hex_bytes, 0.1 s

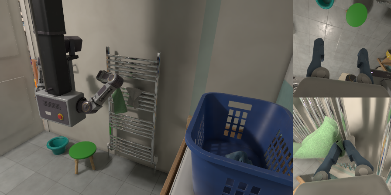R -242 535 1514, 35 53 77, 21 -85 49, 3. L -805 493 1651, 0 100 0, 93 0 -37, 72. Base. Camera 1517, 2 39 92, 100 -4 0

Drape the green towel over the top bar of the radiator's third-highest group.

8017078927EA8177F1EAB800800800800800800000800800800
